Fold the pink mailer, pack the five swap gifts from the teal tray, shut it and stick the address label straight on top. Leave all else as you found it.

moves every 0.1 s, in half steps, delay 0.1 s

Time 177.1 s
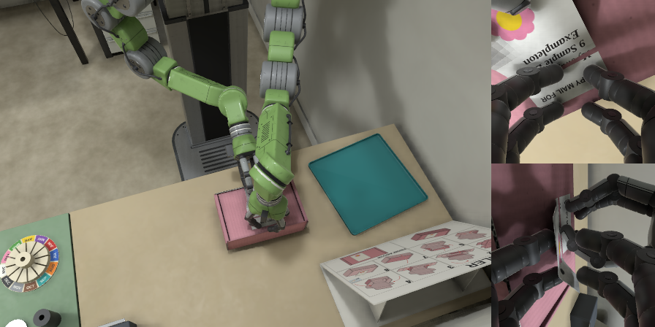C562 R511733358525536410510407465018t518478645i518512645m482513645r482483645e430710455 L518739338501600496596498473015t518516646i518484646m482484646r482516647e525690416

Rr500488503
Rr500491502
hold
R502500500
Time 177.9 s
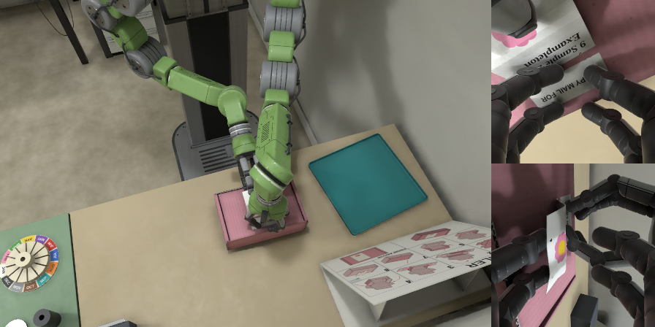C562 R512733358526538411511408463032t518476647i518524647m482523646r482474647e430709455 L518739338501600496596498473015t518516646i518484646m482484646r482516647e525690416

R498500502523484507500
R500498502521486508500t501500499r500500499
R499498504519486508500r500501500 Lt500504501
R501500506515488507500r500502500
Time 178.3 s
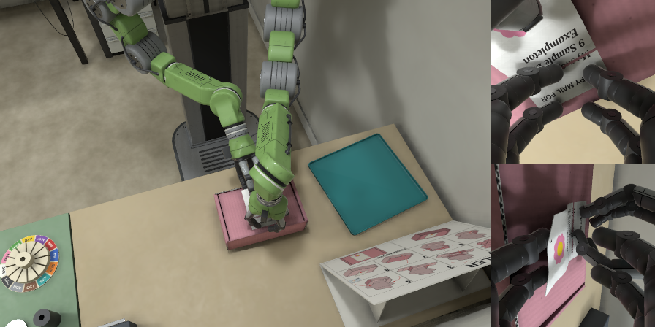C562 R511733358532553422521415451032t519476647i518524647m482523646r482473646e431705456 L518739338501600496596498473015t519515647i518484647m482483647r482516647e525690416

R500498510511494504500t500501499r500502500
R499496514510498502500r500502500 Lt500504501
R496498518508500502500r500502500 Lt500504501m500499501
R497498516r500502500
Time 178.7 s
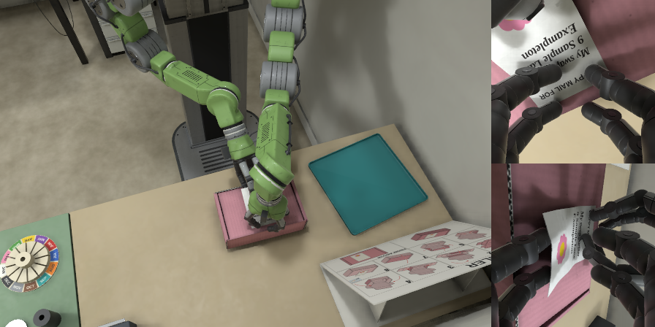C562 R511734360534560428525420445032t519476647i518524647m482523646r482475647e432703455 L518739338501600497596499473018t519517647i518483647m482483647r482516647e525690416

R498498510502500502500
R497498505 Li500495502m500501500
Rt500500501 Lt500502501i500496502
Rr500499499
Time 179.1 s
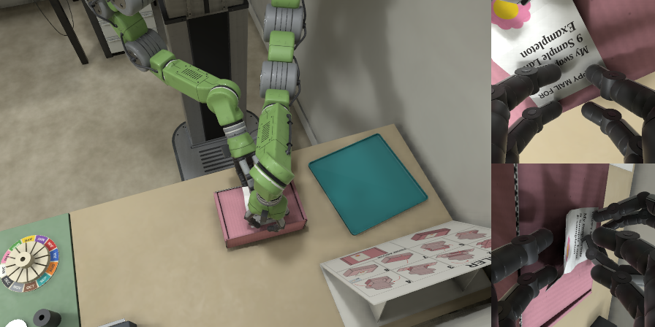C562 R511734361534561429526421444031t519476646i518524647m482523646r482477647e432703455 L518739338500600496596499473019t519517647i518482647m482483647r482516647e525690416

R497498504502498500500
R498498508502494500500 Lt499501501i500497502
R500500510504490503500 Lm500501500
R500500512504488503500 Lt499501500m500502500
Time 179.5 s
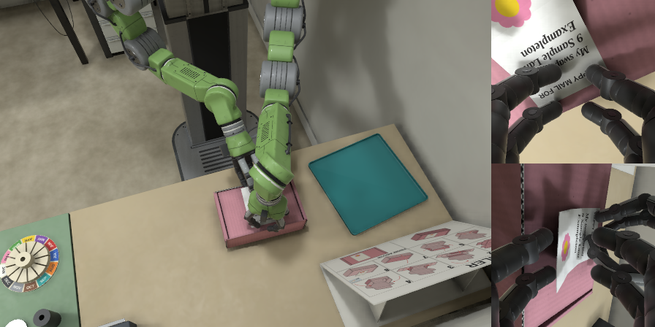C562 R511734362535562430528422444031t519476647i518524647m482523646r482476646e431702456 L518739338501600496596498473018t519517647i518482647m482483647r482516647e525690416

R498500512504488501500
R498500512502492500500 Lt500501500i500498502m500501500
R500500510 Lt500500501
R501500506500498500500 Lt500499500
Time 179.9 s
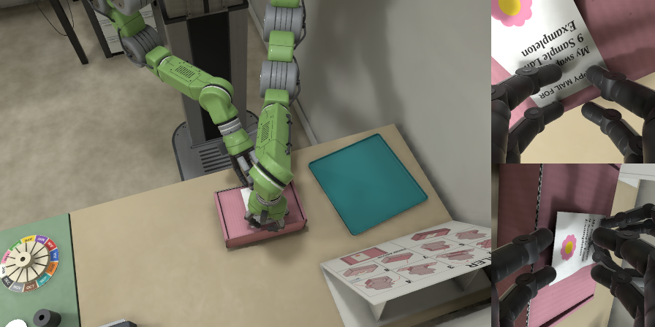C562 R510734365540564434533423445031t519476647i518524647m482523646r482476646e429701458 L518739338500600496596499473018t518518647i518483647m482484647r482516647e525690416

hold
Li500498501m500499500
Li500499501
R494486501496504499500 L503506505t500499500
R479462504493514496500 L503488505
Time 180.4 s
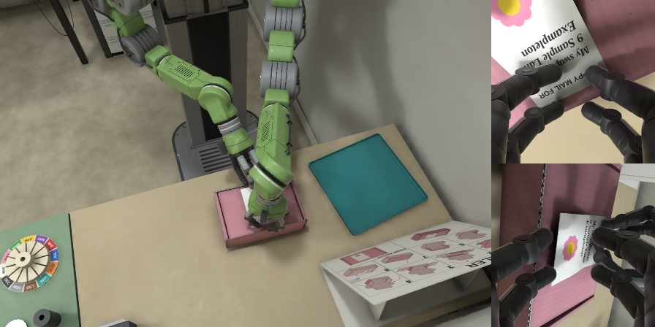C562 R510734365540564435533423445031t519476647i518524647m482523646r482476646e429701458 L518739338500600497596499473018t518517647i518483647m482484647r482516647e525690416

R459452500489524496500 L500474508500496500500
R438456492485534495500 L493468517498492500500i500501500
R426462483485542495500 L488476528498492500500i500502499
R421466476484544497500 L488488540500494500500
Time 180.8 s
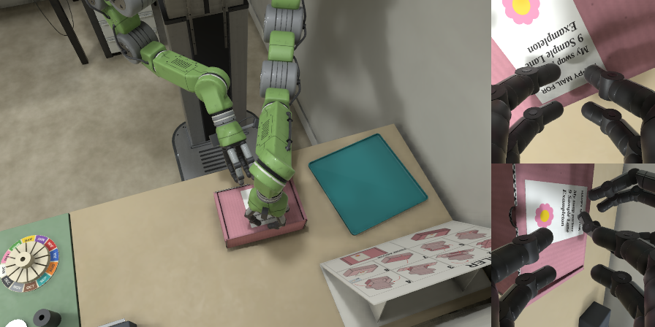C562 R499724363528557422519418447031t519476647i518524647m482523646r482476646e424700462 L517735340501600496597498477018t518516647i518482648m482484647r482516647e525690418

R420470470486544497500 L489500543
R419476465488544500500 L490510539
R416480463490546500500 L494520529
R414482462492544500500 L497526516
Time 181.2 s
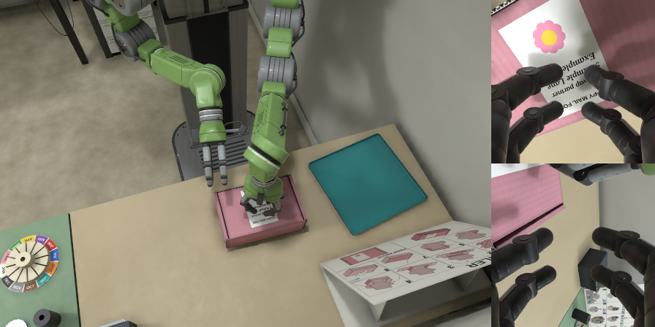C562 R481718356503549413501413451031t519476647i518524647m482523646r482476646e425701463 L514735348501600496598498479016t518516647i518483647m482484647r482516647e524695425

R433484470494534501500 L498528508
R468492485496518501500 L500522502
R492496498 L502514502
hold
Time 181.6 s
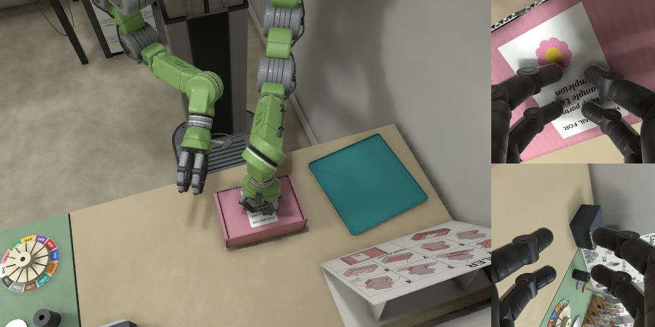C562 R470716351486546412492411455031t519476647i518524647m482523646r482476646e427702461 L514740349501600496598498479016t518516647i518484647m482484647r482516647e524697426

L501500504
L500484508
L496474522
L491480545
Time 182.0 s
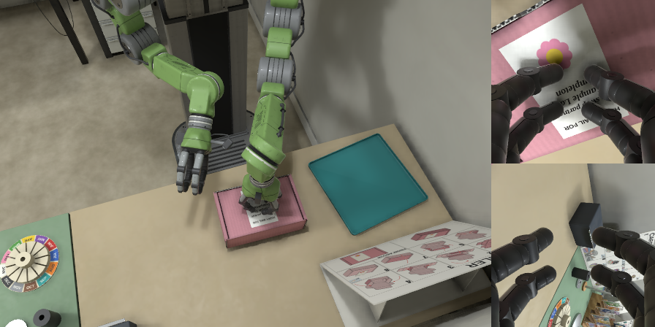C562 R470716351486545412492411455031t519476647i518524647m482523646r482476646e427702461 L514739350501600497598498479016t518516647i518484647m482484647r482516647e524696426

L488500551
L491518533
L498524512
L502520502
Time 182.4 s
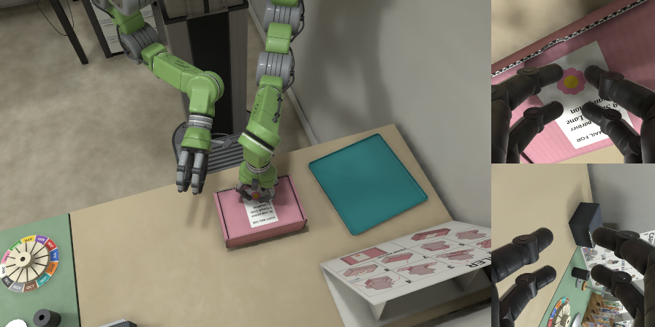C562 R470715351485545412492411455031t519476647i518524647m482523646r482476646e427702461 L512738358501600496598498479016t518516647i518484647m482484647r482516647e524699433

L502512500
hold
L502496502
L502476502
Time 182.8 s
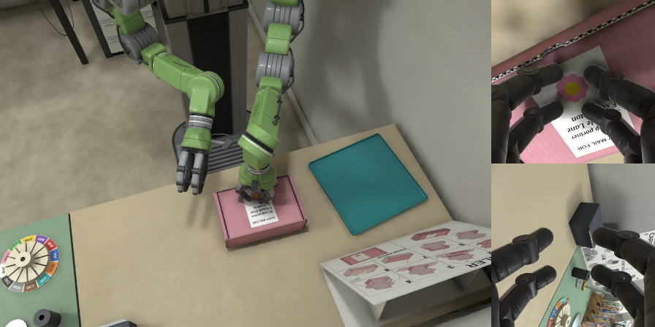C562 R470716351485545412492411455031t519476647i518524647m482523646r482476646e427702461 L512740358501600496598498478015t518516647i518484647m482484647r482516647e524700433

L500466502
L499478504
hold
hold
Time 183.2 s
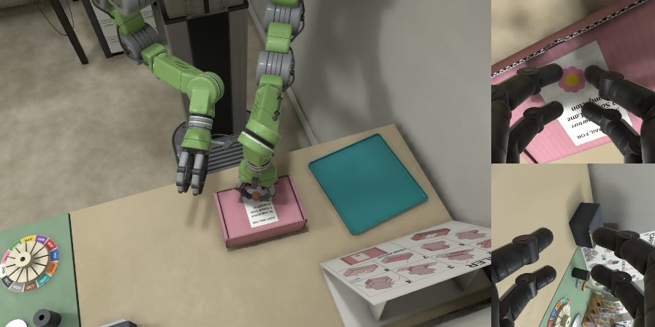C562 R470716351485545412492411455031t519476647i518524647m482523646r482476646e427702461 L512736358501600496598498478016t518516647i518484647m482484647r482516647e524698432

hold
hold
L521472506t500502500i500498500m500498500r500502500
L545448511498500500500t500508500i500493500m500492500r500508500
